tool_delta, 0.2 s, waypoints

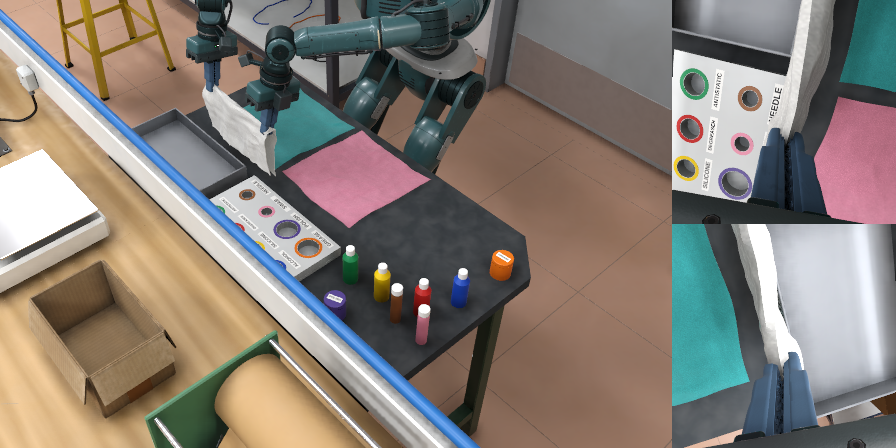R -305 1037 1508, -9 98 -20, -75 -20 -64, 2. L -166 1040 1344, -20 98 -6, 75 20 63, 2. Base. Camera 1212, -1 71 71, 100 1 0

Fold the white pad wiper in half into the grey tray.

R481521502491499499499 L519479506509501501499 B500500500
